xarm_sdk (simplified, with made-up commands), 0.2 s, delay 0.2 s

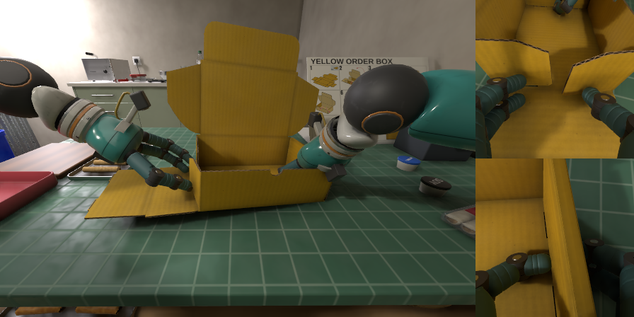R 540 -141 5, 61 7 -79, 15 -99 3, 6, tips 0 -11 126, 12 12 130, -12 12 126. L 480 98 54, 17 -76 -62, -97 -23 1, 60, tips 0 38 146, 12 -37 147, -12 -40 148. Base. Head 0 26. Camera 193 0 220, 90 0 -43, 0 -100 0
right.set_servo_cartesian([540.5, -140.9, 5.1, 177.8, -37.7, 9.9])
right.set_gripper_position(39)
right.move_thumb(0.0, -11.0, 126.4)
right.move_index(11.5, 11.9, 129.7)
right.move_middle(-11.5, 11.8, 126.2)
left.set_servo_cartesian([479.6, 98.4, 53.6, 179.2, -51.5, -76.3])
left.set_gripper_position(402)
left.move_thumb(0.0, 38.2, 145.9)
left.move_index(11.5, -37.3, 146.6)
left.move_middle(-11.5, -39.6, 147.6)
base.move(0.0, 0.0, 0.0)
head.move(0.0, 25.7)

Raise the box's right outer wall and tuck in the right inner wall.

right.set_servo_cartesian([541.9, -141.8, -13.3, 178.9, -38.6, 9.5])
right.set_gripper_position(0)
right.move_thumb(0.0, -6.9, 125.1)
right.move_index(11.5, 6.2, 127.8)
right.move_middle(-11.5, 7.1, 127.6)
left.set_servo_cartesian([493.8, 49.7, 51.0, 178.9, -51.5, -76.1])
left.set_gripper_position(660)
left.move_thumb(0.0, 60.2, 144.0)
left.move_index(11.5, -58.2, 145.8)
left.move_middle(-11.5, -53.0, 146.8)
base.move(0.0, 0.1, 0.0)
head.move(0.1, 25.7)
